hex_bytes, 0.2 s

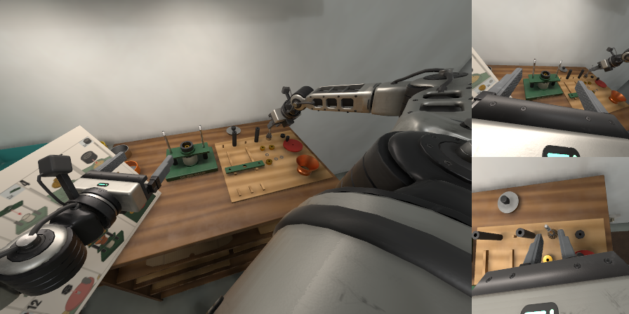R 169 400 621, -24 82 52, 91 0 41, 30. L -208 260 260, 10 17 98, 99 0 -10, 106. Base. Head -44 44. Camera 501, 0 69 72, 100 0 0

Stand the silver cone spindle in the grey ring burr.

7FA8018DF800800800B9C80080080080080080009D800800800800800
